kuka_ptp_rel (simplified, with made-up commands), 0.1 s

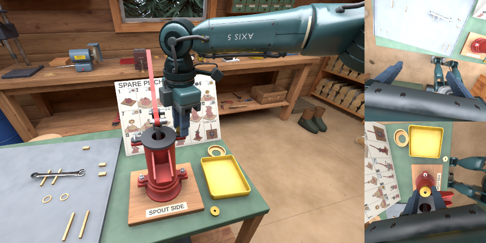R joints 120 24 -108 93 -63 85 139, 458 -83 250, 0 -1 -100, -97 -23 0, 32. L joints 0 126 23 98 130 -103 20, 347 388 397, 0 0 -100, 0 -100 0, 110. Torso joints 411. Base. Head -11 34. Camera 116 -18 507, 81 -16 -57, -20 -98 0

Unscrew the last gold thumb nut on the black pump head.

; hold
